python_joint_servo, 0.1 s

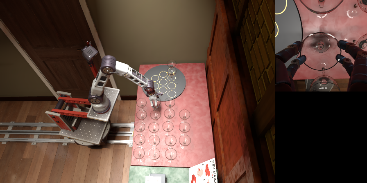R joints -14 23 120 -1 30 93, 791 120 106, 13 3 -99, 21 -98 0, 76, tips 19 -48 147, 18 44 147, -18 43 147, -18 -45 147. Torso joints 312. Base. Camera 1168 -876 1852, -27 50 -82, 95 28 -13
arm.servo_j([-0.248, 0.396, 2.092, -0.015, 0.517, 1.616])
arm.gripper.move(0.076)
arm.move_thumb(0.019, -0.048, 0.147)
arm.move_index(0.018, 0.044, 0.147)
arm.move_middle(-0.018, 0.043, 0.147)
arm.move_ring(-0.018, -0.045, 0.147)
torso.move(0.312)
base.move(0.000, 0.000, 0.000)

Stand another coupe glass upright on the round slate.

arm.servo_j([-0.248, 0.393, 2.091, -0.015, 0.520, 1.616])
arm.gripper.move(0.059)
arm.move_thumb(0.019, -0.039, 0.147)
arm.move_index(0.018, 0.025, 0.145)
arm.move_middle(-0.018, 0.026, 0.145)
arm.move_ring(-0.018, -0.026, 0.145)
